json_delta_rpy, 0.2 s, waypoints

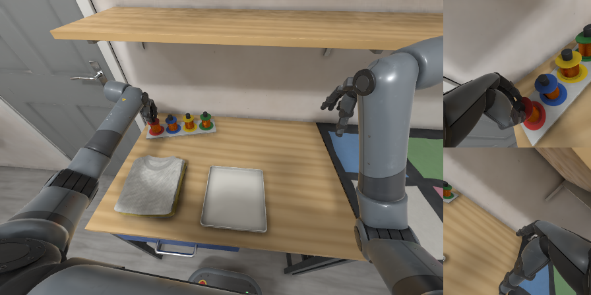R 556 -252 1092, 0 0 -100, 100 0 0, 96, tips 17 -13 122, 29 106 123, 6 107 125, -18 107 121. L 701 435 895, 0 0 -100, -100 -7 0, 23, tips 16 -27 123, 25 -67 124, 6 -67 124, -14 -43 57. Base. Head 9 49. Camera 127 12 1401, 65 10 -75, 15 -99 0

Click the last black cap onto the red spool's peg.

{"right": {"position": {"x": 0.3, "y": -0.3, "z": -0.4}}, "left": {"position": {"x": -0.1, "y": -0.1, "z": -0.4}, "grip": 0.35, "thumb": {"thumb_x": 0.0, "thumb_y": 5.3, "thumb_z": 0.0}, "index": {"index_x": 0.2, "index_y": -3.8, "index_z": 0.0}, "middle": {"middle_x": 0.0, "middle_y": -5.3, "middle_z": 0.0}, "ring": {"ring_x": 0.0, "ring_y": 1.0, "ring_z": 4.5}}, "base": {"forward": 0.2, "left": 0.0, "turn_left": 0.0}, "head": {"pan": 0.1, "tilt": 0.0}}
